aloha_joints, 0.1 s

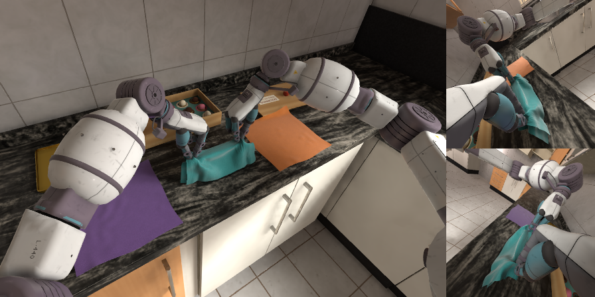R joints 125 36 -76 84 -65 78 135, 782 -52 110, -1 0 -100, -7 100 0, 0, tips 21 47 154, 25 66 155, 9 56 79. L joints 124 44 -74 90 113 -76 -40, 772 120 111, 1 0 -100, -6 100 0, 0, tips 21 -48 154, 24 -68 156, 9 -56 79. Torso joints 306. Base. Camera 266 327 662, 61 -38 -70, -47 -88 7
[2.167, 0.767, -1.296, 1.574, 1.971, -1.330, -0.699, 0.00, 0.021, -0.048, 0.154, 0.024, -0.068, 0.156, 0.009, -0.056, 0.079, 2.187, 0.626, -1.326, 1.474, -1.129, 1.359, 2.362, 0.00, 0.021, 0.047, 0.154, 0.025, 0.066, 0.155, 0.009, 0.056, 0.079, 0.306, 0.000, 0.000, 0.000]

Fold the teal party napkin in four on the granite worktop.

[2.144, 0.753, -1.298, 1.539, 1.955, -1.322, -0.730, 0.00, 0.023, -0.069, 0.146, 0.028, -0.047, 0.148, 0.009, -0.055, 0.079, 2.168, 0.607, -1.334, 1.436, -1.143, 1.349, 2.329, 0.00, 0.024, 0.068, 0.146, 0.029, 0.044, 0.147, 0.009, 0.056, 0.079, 0.306, 0.000, 0.000, 0.000]
